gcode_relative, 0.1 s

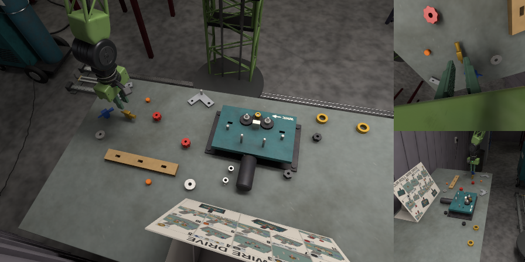R 808 -144 938, 0 0 -100, 99 -10 0, 20. Base. Camera 1240 361 1648, -48 -26 -84, -34 94 -10

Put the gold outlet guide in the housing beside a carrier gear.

G91 G1 X-1.0 Y-2.7 Z-9.9 A0.0 B0.0 C0.0 S29.7
